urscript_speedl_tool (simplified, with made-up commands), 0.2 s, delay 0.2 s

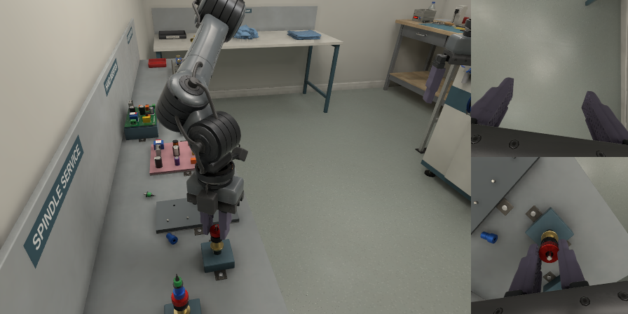R -34 444 437, -1 100 0, 94 1 -34, 25. L 469 231 608, -2 100 -1, -98 -2 21, 94. Base. Camera 1436, 1 53 85, 100 -1 0

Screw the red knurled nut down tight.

right: speedl(in_tool([0.002, 0.001, 0.005, 0.00, 0.00, -0.05]), a=5)
right: rq_move(148)
left: speedl(in_tool([0.000, 0.000, 0.000, 0.00, 0.00, 0.00]), a=5)
left: rq_move(0)
set_base([0.000, 0.000, 0.00])
